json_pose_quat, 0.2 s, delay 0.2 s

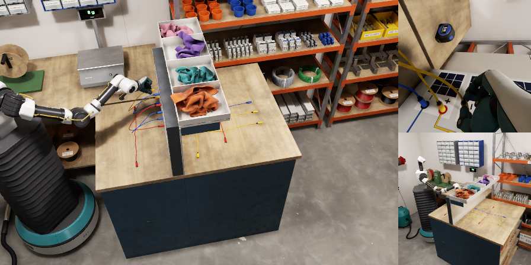R 679 -486 177, 50 -51 -70, 71 70 0, 2, tips 16 35 106, 19 58 108, 7 46 61, -10 44 54, -22 43 50. Base. Camera -598 -1727 1691, 55 39 -73, 55 -83 -3
{"arm": {"position": [0.679, -0.486, 0.177], "rotation": [0.361, 0.358, 0.848, -0.150], "gripper": 0.002, "thumb": [0.016, 0.035, 0.106], "index": [0.019, 0.058, 0.108], "middle": [0.007, 0.046, 0.061], "ring": [-0.010, 0.044, 0.054], "little": [-0.022, 0.043, 0.050]}, "base": [0.000, 0.000, 0.000]}

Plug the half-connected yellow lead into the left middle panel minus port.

{"arm": {"position": [0.678, -0.486, 0.176], "rotation": [0.360, 0.358, 0.848, -0.150], "gripper": 0.000, "thumb": [0.018, 0.047, 0.099], "index": [0.021, 0.046, 0.101], "middle": [0.007, 0.045, 0.062], "ring": [-0.010, 0.044, 0.056], "little": [-0.021, 0.043, 0.051]}}
